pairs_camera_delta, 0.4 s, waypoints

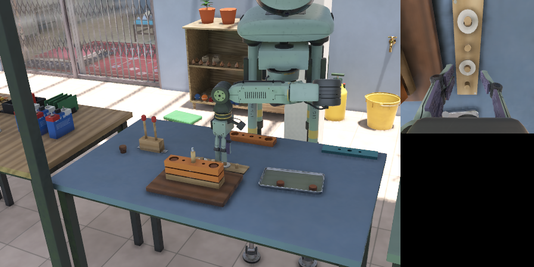R 94 75 1664, 6 91 41, 45 -39 80, 54. Base. Camera 826, -6 -91 -42

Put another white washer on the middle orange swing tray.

position x=+2 y=+32 z=+16 rotation rx=+0.1 ry=+0.0 rz=+0.0 | base forward=+0 left=+0 turn_left=+0.0
